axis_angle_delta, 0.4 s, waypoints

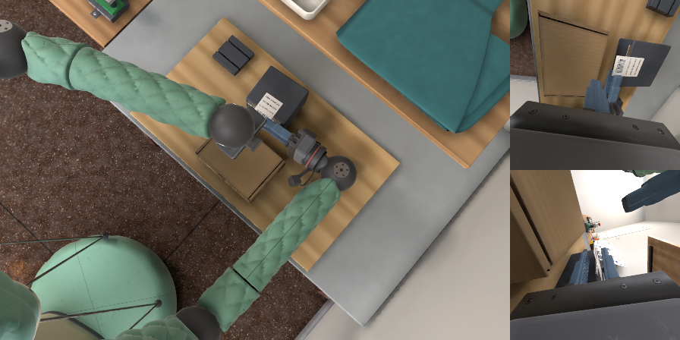R 719 -290 87, 11 99 0, 0 0 100, 24. L 653 -272 155, 21 -4 -98, 96 -21 21, 0. Base. Camera 392 -440 1314, 17 10 -98, 49 -87 0

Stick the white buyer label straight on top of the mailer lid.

right position: 0.1 1.3 -0.1; gripper: 0.0
left position: 0.0 0.0 0.0
base: 0.0 0.0 0.0
